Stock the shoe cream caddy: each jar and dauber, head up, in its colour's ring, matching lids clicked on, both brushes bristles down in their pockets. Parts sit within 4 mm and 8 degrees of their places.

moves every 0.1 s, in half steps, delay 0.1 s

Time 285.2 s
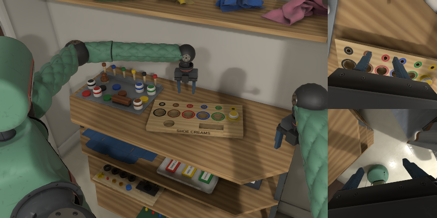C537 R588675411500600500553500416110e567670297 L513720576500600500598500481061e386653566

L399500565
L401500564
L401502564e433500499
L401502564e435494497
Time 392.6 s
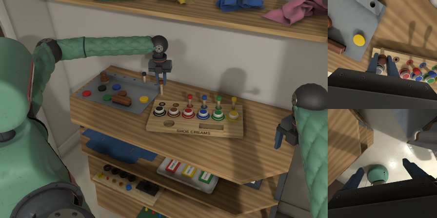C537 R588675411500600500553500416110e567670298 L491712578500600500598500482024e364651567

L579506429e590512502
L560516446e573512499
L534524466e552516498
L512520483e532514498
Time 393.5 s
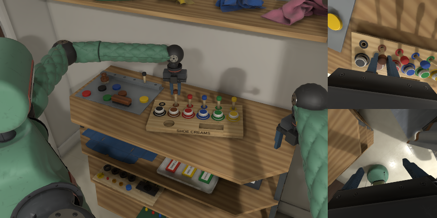C537 R588674411500600500553500415110e567670298 L504717567500600500598500482024e377653567

L498502497
L499506498
L499508498
L499508498
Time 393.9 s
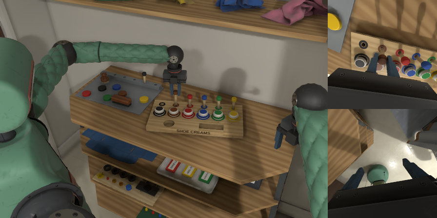C537 R588675411500600500553500416110e567670298 L504719567500600500598500482024e377654567

L499508498
L499508498
L498510497
L498510497
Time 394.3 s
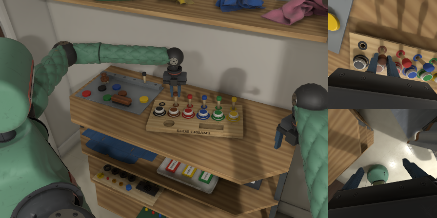C537 R588675411500600500554500416110e567670298 L504721567500600500598500482024e377655567

L499508498
L499504498502500499510
L500500497
hold
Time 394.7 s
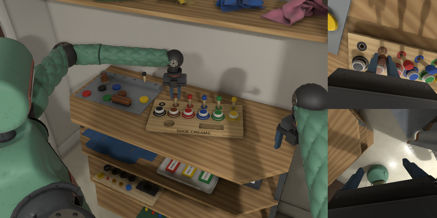C537 R588675411500600500554500416110e567670298 L504723567501600501598500482033e377656567

hold
L499496498
hold
hold
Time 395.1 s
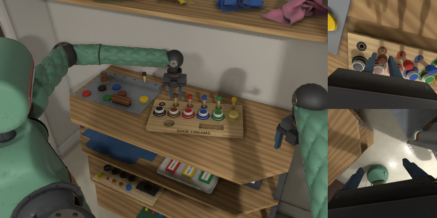C537 R588675411500600500553500416110e567670298 L504723567501600501598499482034e377656567

L499488498
L499480498
L499470498
L496464501498500501505
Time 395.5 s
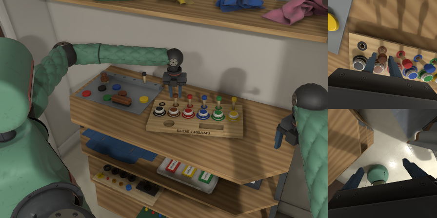C537 R588675411500600500553500416110e567670298 L504720567501600501598499482034e376655567

L483458521
L466458544e488484501
L447468569e470488500
L436478585e462492499
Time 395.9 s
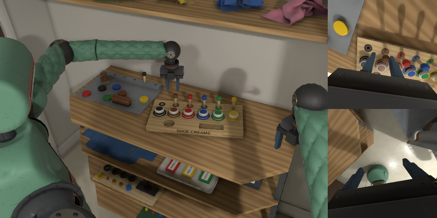C537 R588675411500600500554500416110e567670298 L498713575500600500598500482039e371651567

L431488591e462494499
L431490591
L430490592
L431492591501502502500
